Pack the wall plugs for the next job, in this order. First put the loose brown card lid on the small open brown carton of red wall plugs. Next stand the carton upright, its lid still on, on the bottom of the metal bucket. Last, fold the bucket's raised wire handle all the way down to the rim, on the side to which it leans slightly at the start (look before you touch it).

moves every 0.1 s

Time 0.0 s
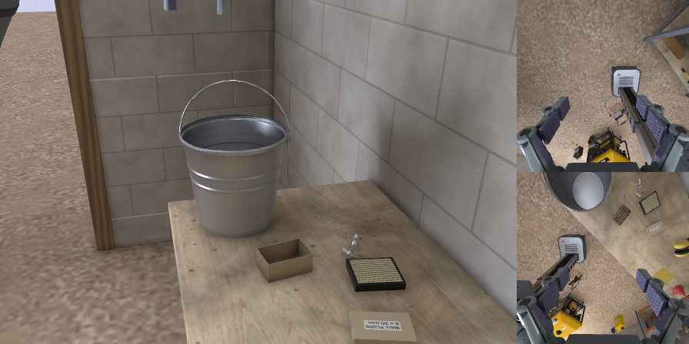C525 R474524473500600500586500449106e417498424 L298561588500600500586500448106e247492526

R499499499500500500496 L499499499
R499502504502503500500
R500507512504507501487
R501515525508513502500
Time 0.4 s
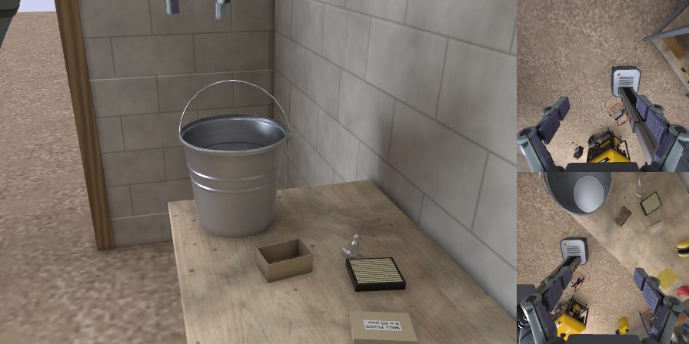C525 R474525475499600503583503444095e417498424 L298560588500600500586500448106e247492526

R503522537512518503482
R504528546516523504500
R505531552518527504484
R505532554519529504500
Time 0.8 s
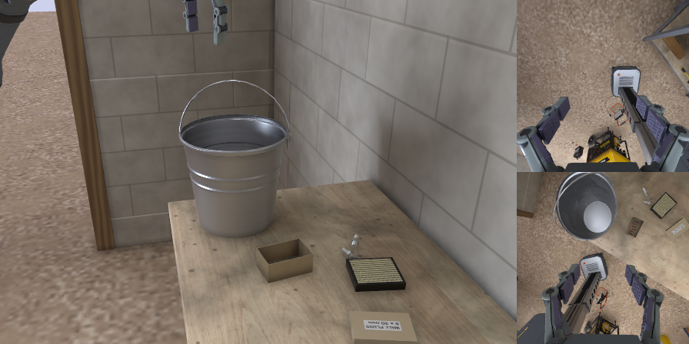C525 R476536492498598521563518424073e420501425 L298561588500600500586500448106e247492526

R505532555520529504485
R505532555520529504500
R505533555520529504485
R505532555520529504500
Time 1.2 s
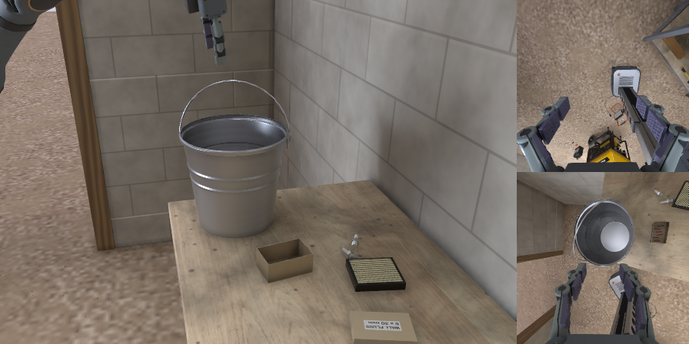C525 R479548512505590543532539414053e424504425 L298560588500600500586500448106e247492525

R506532556520529504486
R506531554519528504500
R505529550519526504493
R504524542516522503500
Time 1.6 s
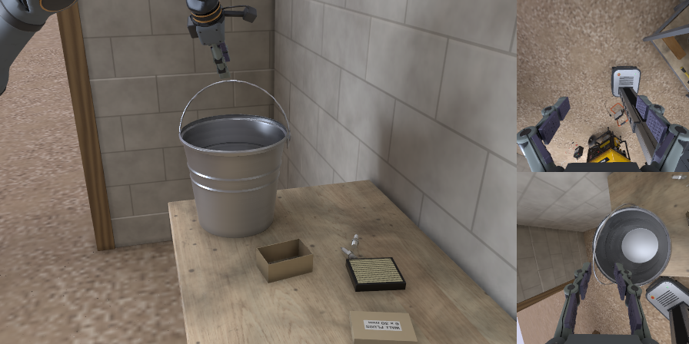C525 R481560531517580558500559419040e427505430 L298561588500600500586500448106e247492525

R502517531513517502500 L498500499
R501509519508511501500
R500504508
hold
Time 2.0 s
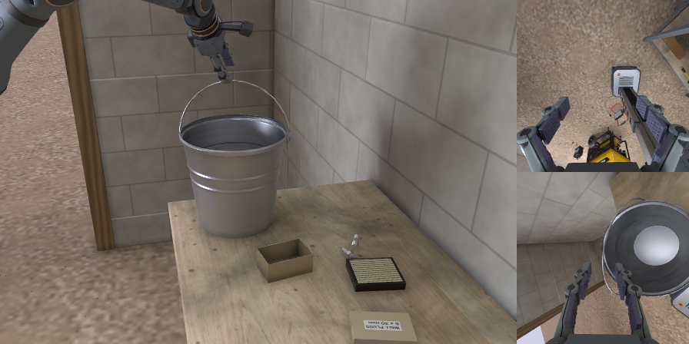C525 R482564538524575562489565425040e427504435 L298561589500600500586500448106e247493525

hold
hold
hold
hold
R498498499
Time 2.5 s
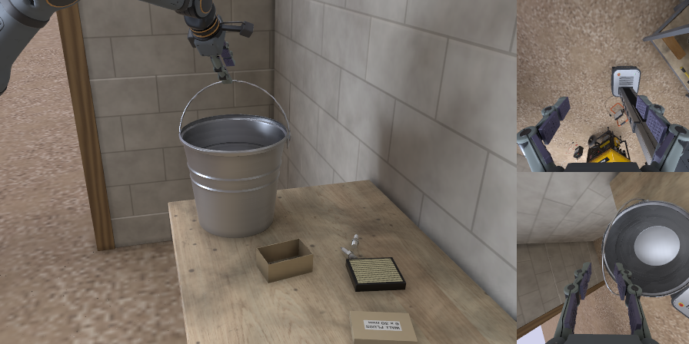C525 R482564538524575562489565425040e427504435 L298561588500600500586500448106e247493526

R497498498
hold
R498498498
hold
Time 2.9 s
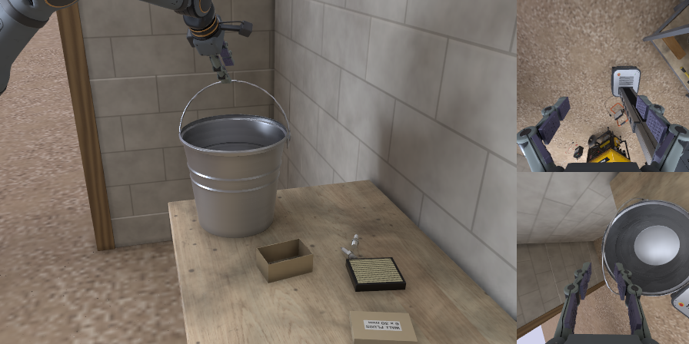C525 R482563538524575562489566425040e427504434 L298561588500600500586500448106e247493526

L499499499
hold
R499500500500500500497
R501505503
R503510507
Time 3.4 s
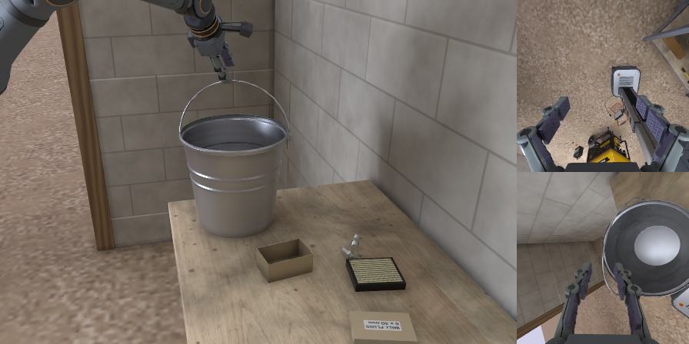C525 R482564539524575562489565425037e427504435 L298561588500600500586500448106e247492526

R504515512501500500494
R505517514501501500491
R504516513
R503513510
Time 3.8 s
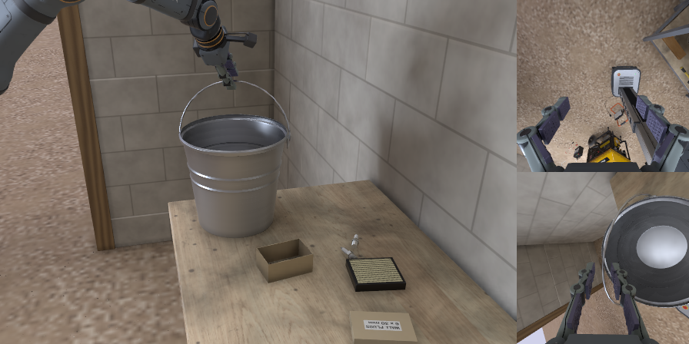C525 R484571544524575562488566426028e428503442 L298561589500600500586500448106e247492525

R501506505
R500502501
hold
R499499498500500500472
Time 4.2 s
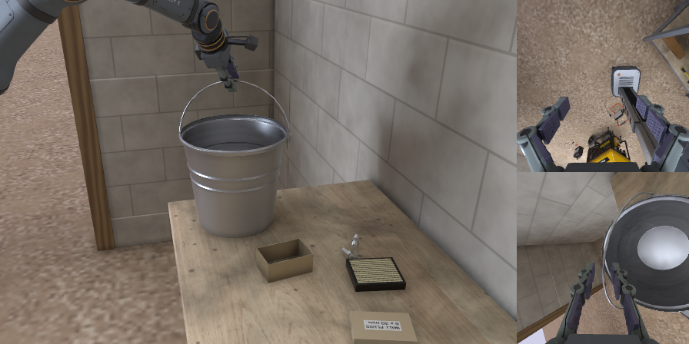C525 R485572545524574562488566426028e428504445 L298561588500600500586500448106e247493525

hold
hold
hold
hold
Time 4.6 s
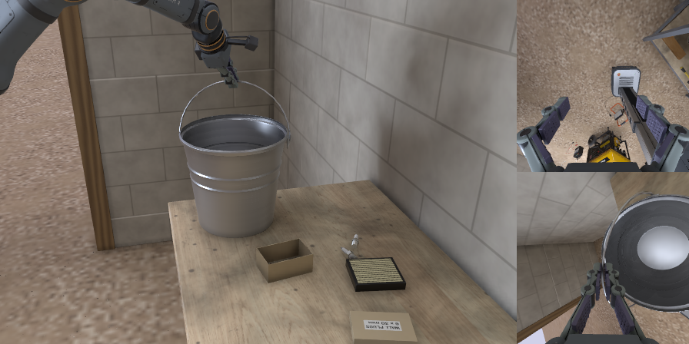C525 R485572545524575562488566425005e428504445 L298561588500600500586500448106e247493525

hold
hold
hold
hold
R498498494
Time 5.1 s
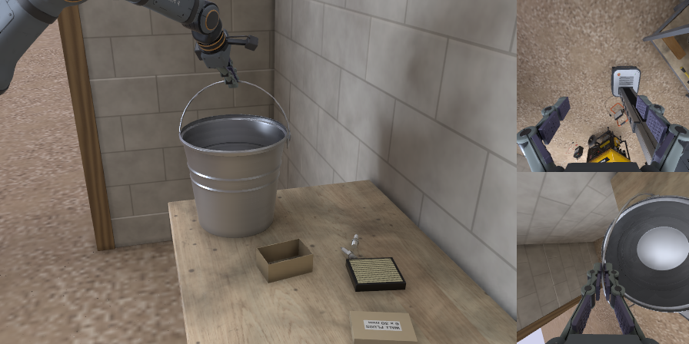C525 R485572545524575562489566425004e428504445 L298561588500600500586500448106e247493525

R497498489
R496497484
R496496483
R497494487
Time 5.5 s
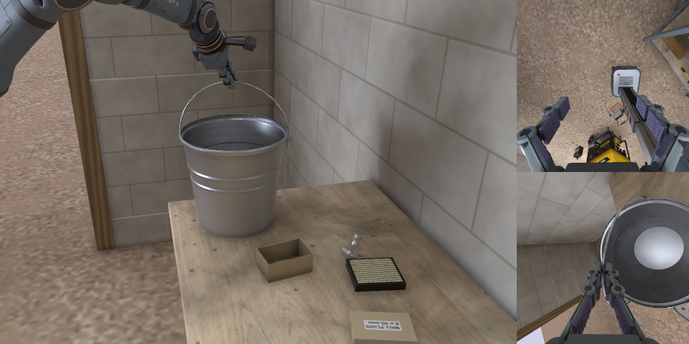C525 R484572540524575562489566425004e429505439 L298561588500600500586500448106e247493526

R497491492
R494490494
R489489493
R483491489501501499500
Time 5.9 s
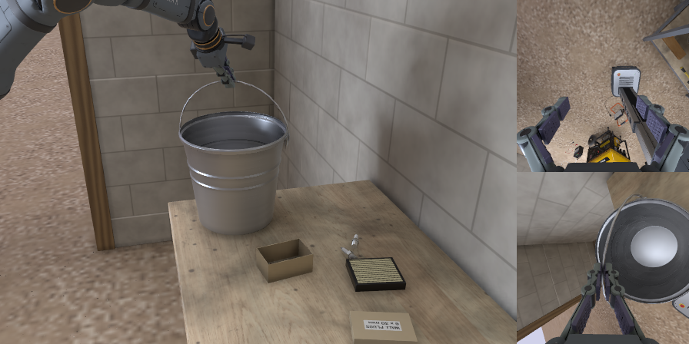C525 R482570539524575561488565425004e429506435 L298561589500600500586500448106e247493525

R481493486501502500500
R482493485501502500500
R485495487
R489499491
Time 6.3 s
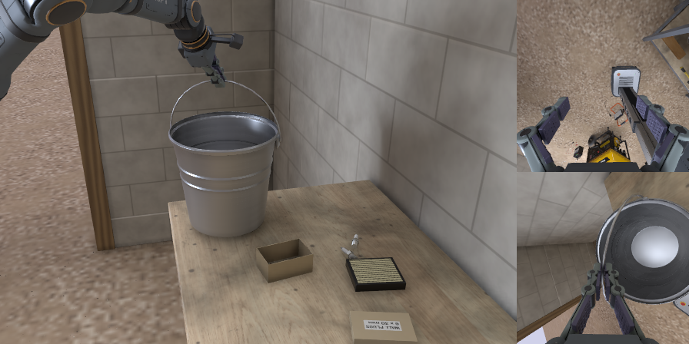C525 R477569534525575561486566426004e429509427 L298560588500600500586500448106e246493525

R492502495
R495504498
R497503500
R498502503
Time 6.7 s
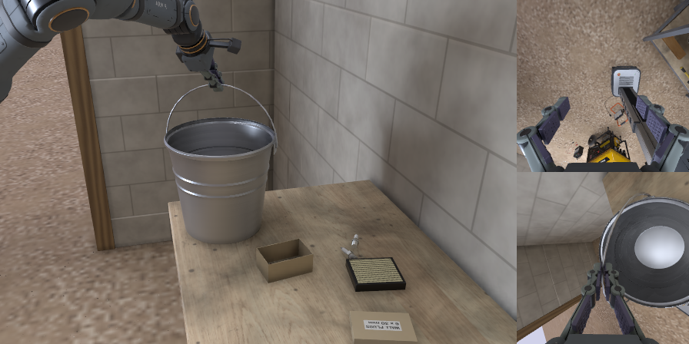C525 R476571534525575561486566426004e430511425 L298561588500600500586500448106e247492525

R499499506
R499499506
hold
hold
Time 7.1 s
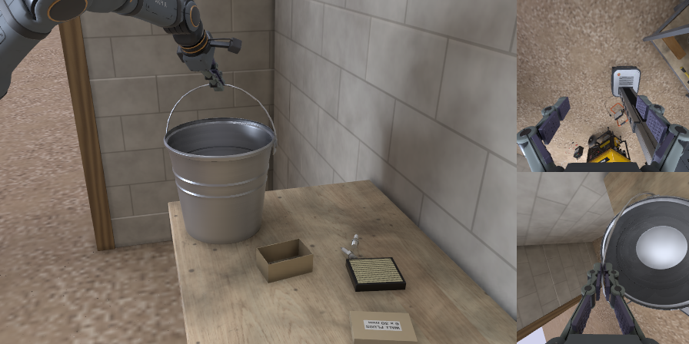C525 R476572536525575561486566426004e429508429 L298561589500600500586500448106e247492525

hold
R498498498
R498496498
R498496498
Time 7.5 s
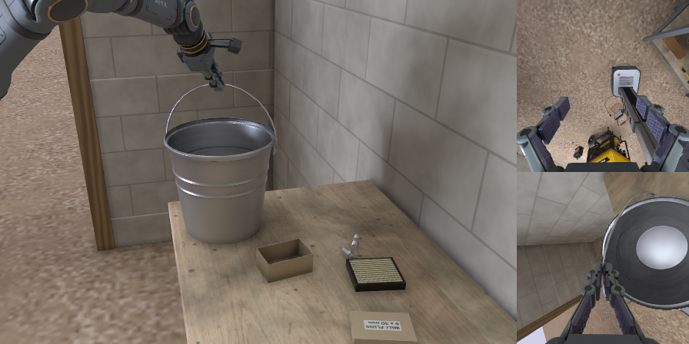C525 R476572536525575562486566426004e429508429 L298561588500600500586500448106e247493525

hold
hold
R497496498
hold
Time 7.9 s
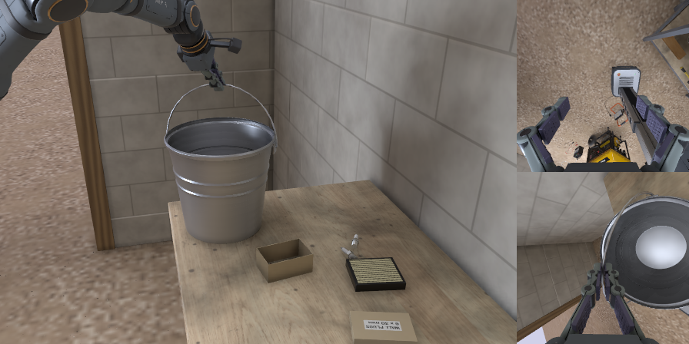C525 R476572536525575561486566426004e429508429 L298561588500600500586500448106e247493525

hold
hold
R497496498
hold
hold
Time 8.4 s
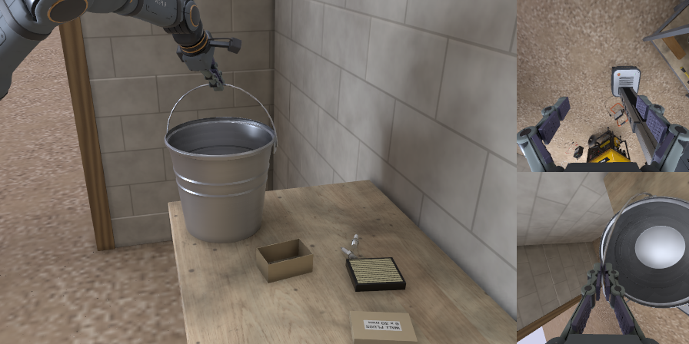C525 R476572536525575561486566426004e429508428 L298561588500600500586500448106e247493525

hold
hold
R498499499500500500524
hold
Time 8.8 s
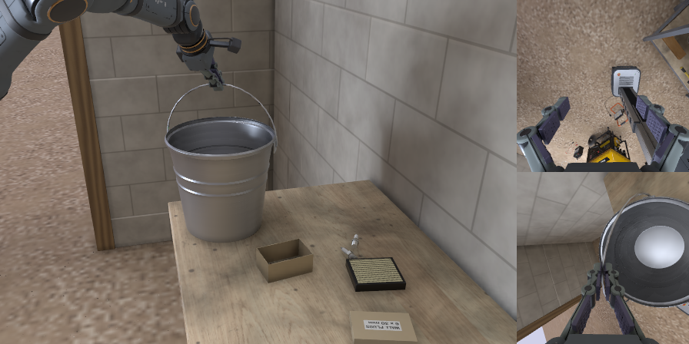C525 R476571536525575561486566426004e429508429 L298561588500600500586500448106e247493525

hold
hold
hold
hold
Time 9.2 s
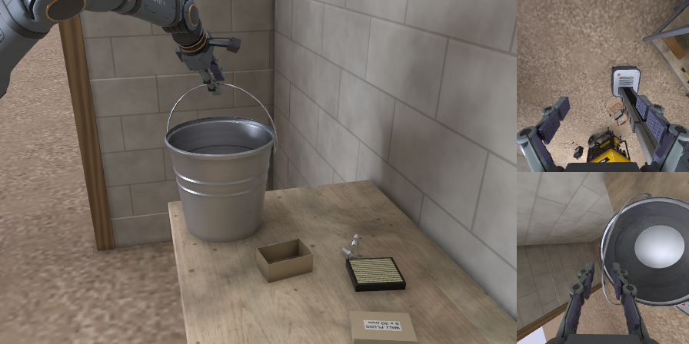C525 R476571536525575561486566426030e429508429 L298561588500600500586500448106e247492526

R499498497500500500521
R498494494
R496489489501501499540
R493483485501501499540
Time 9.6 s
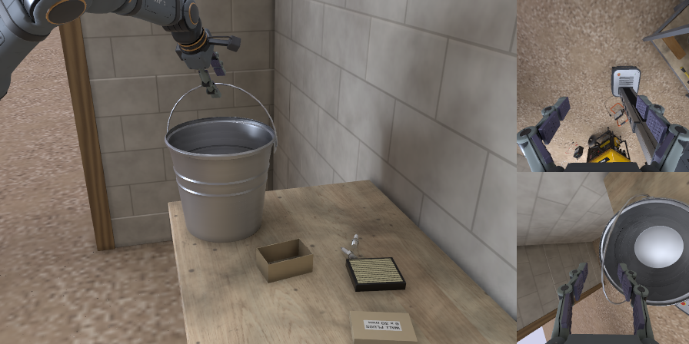C525 R476570535526575561486566426060e429509426 L298561589500600500586500448106e247492526

R492481483500501500540
R493483484500500500533
R495488489
R497494494
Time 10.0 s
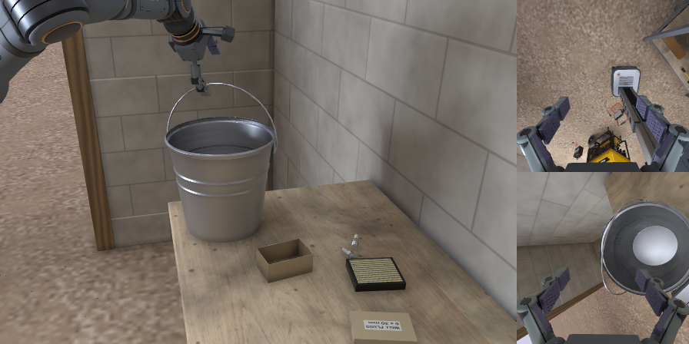C525 R473564530526574562486566427106e430515418 L298561588500600500586500448106e247493526

hold
hold
hold
hold
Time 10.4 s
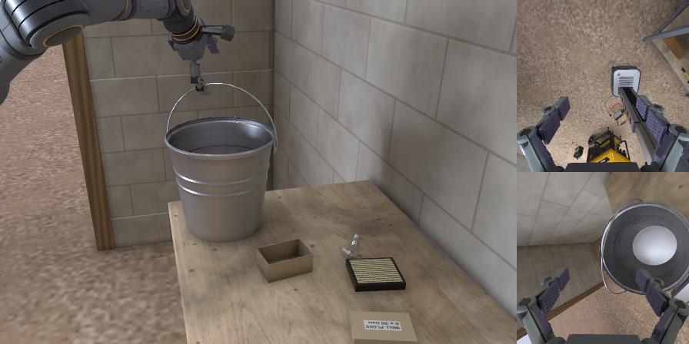C525 R473564530526574562486566426106e430515418 L298561589500600500586500448106e247492526

hold
hold
R499499498
R499499498
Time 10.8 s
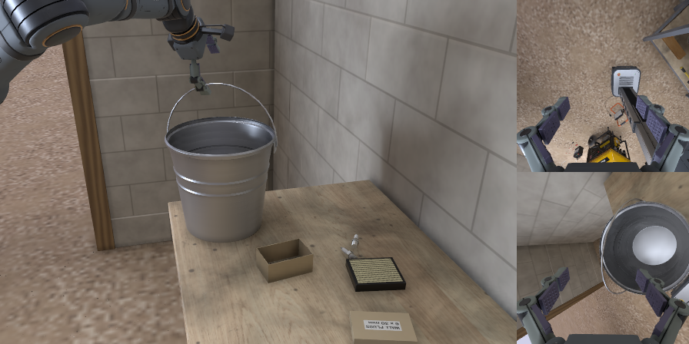C525 R473564529526574562486566426106e430515418 L298561588500600500586500448106e247492526

hold
hold
R500498498
R509496497501500498500
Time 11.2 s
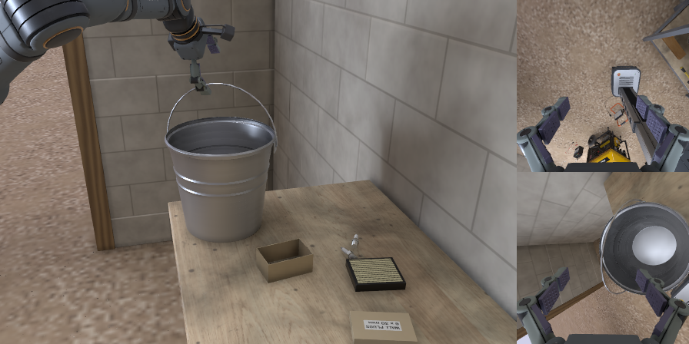C525 R474564529526574562486566426106e430515418 L298561588500600500586500448106e247492526

R528491494502500493500
R552488489503501487500
R578487478503502482500
R599492463502505477500
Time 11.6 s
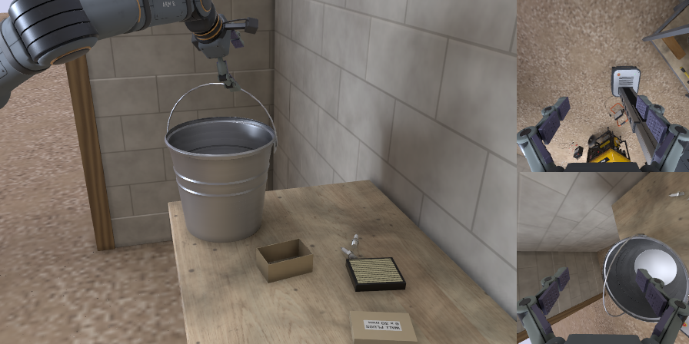C525 R494560525538567564496570429106e433521416 L298561589500600500586500448106e247493526

R616503444498508474500
R623520423492511473500
R622543402485514475500
R609567385478516479500
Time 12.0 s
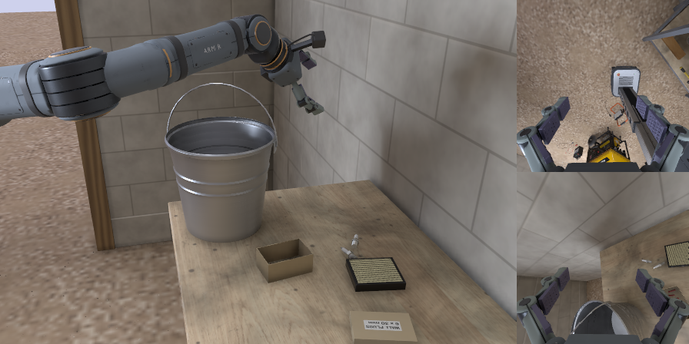C525 R537569497564557551508561421106e439540414 L298561588500600500586500448106e247493526

R589589375472516484500e506566500 Le503499501
R564605373468515490500
R538613379466512496500
R514609392467510502500
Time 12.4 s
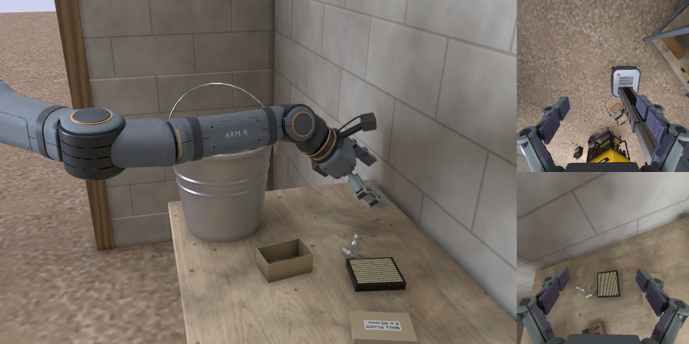C525 R560606454576562519501528404106e441563414 L298560588500600500586500448106e247493526

R498596411471507505500
R489575433477505506500
R488549457484503504500
R491524478491501503500
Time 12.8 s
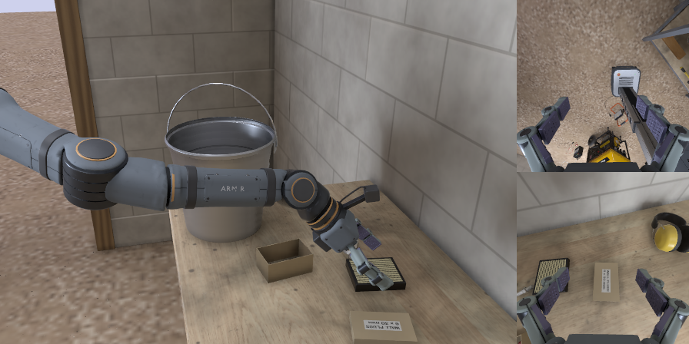C525 R558632432572569498495502400106e439576416 L298561588500600500586500448106e247493526

R495508492496501501500
hold
hold
hold
R498498499
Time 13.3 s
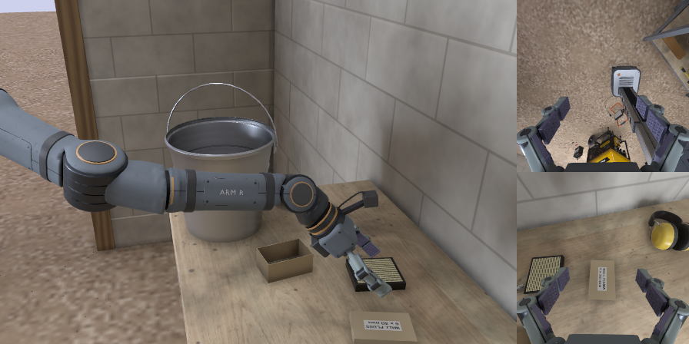C525 R558633431572569496495500400106e438577416 L298561588500600500586500448106e247493526

hold
R498501499e500503500 L498503499e501503501
R498508500e500511500 L498510500e501510501
R498518500e500520501 L498520500e501519501
R498526500e500528503 L498528500e500525502
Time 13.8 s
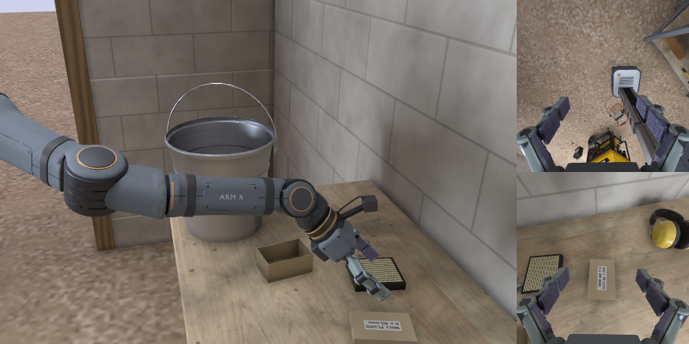C525 R557637431572569496495500400106e438580416 L298564588500600500586500448106e247496526

R498530499e500531504 L498531500e499527503
R498527499e500528503 L498527499e500525501
R498523500e500525501 L498524499e501523500
R498521500e500524501 L498522499e502523500
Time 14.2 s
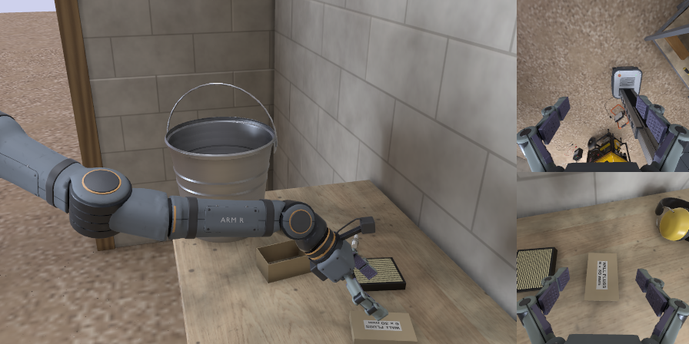C525 R558647431572569496495500400106e438590417 L298574588500600500586500448106e246505526

R498520499e500523500 L498522499e503523500
R498515499e501519498 L498516500e504521497
hold
hold
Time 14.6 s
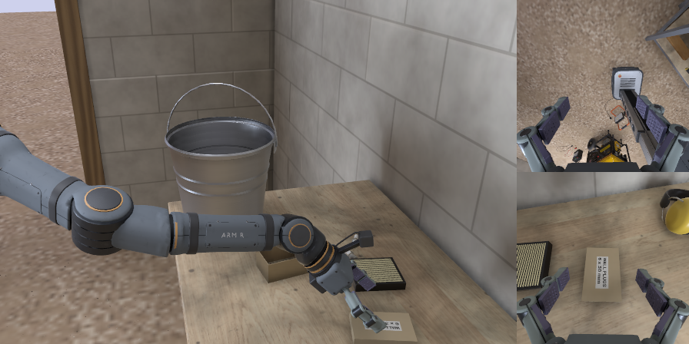C525 R557654431572569496495500400106e438597416 L298581588500600500586500448106e247513526

L498500499
hold
hold
hold
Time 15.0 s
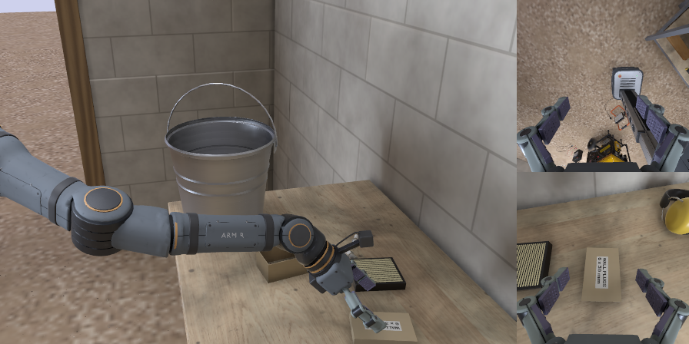C525 R557653431572569496495500400106e438597416 L298581588500600500586500448106e247513526

R500505499500500500497
R502512499500500500492
R503519499
R503521500500500500489
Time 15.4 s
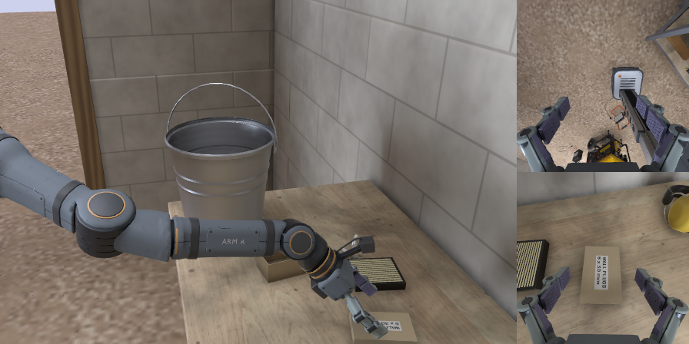C525 R558657430572570496495500400100e439601420 L298581588500600500586500448106e247513526

R503520500
R502516501
R500509501
R498503500
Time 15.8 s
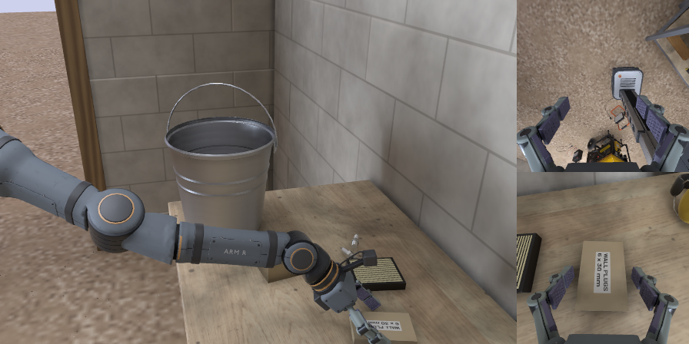C525 R560664431571570497495500400095e440604428 L298581588500600500586500448106e247513526

L498499499
R498498499500500500478
hold
hold
